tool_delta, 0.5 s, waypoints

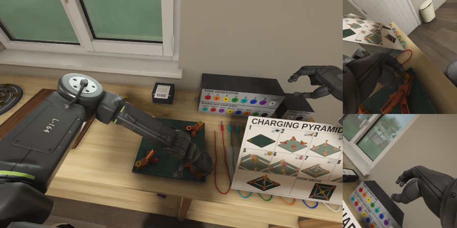R 349 259 336, -19 76 62, -22 -64 73, 28, tips 13 19 105, 20 59 105, 5 60 105, -8 34 55, -18 33 50. L 113 579 219, 0 100 0, -100 0 8, 12, tips 7 -28 102, 19 -53 105, 5 -53 105, -8 -34 53, -18 -33 47. Base. Head 8 48. Camera 631, 0 74 67, 100 0 0

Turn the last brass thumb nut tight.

R499500501500500500500t500500500i500499500r500500499l500500500 L498501510501501507488t506496501i500503499m500504499r500499499l501500501 B500500500 E501500
